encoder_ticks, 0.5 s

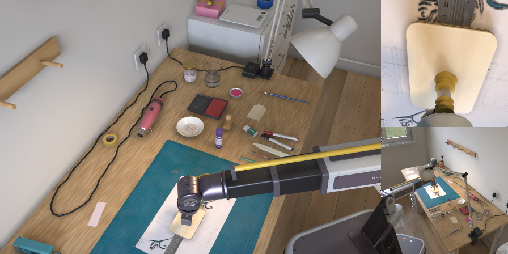R joints 17 80 102 106 -3 -76 -79, 709 -209 12, 6 -7 -100, -89 45 -8, 40. Torso joints 566. Camera 854 337 1061, -20 -65 -73, -94 33 -3
2238,2956,102,106,2012,1188,1148,40,566

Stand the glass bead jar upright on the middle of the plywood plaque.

2291,2993,82,86,1965,1255,1107,40,566
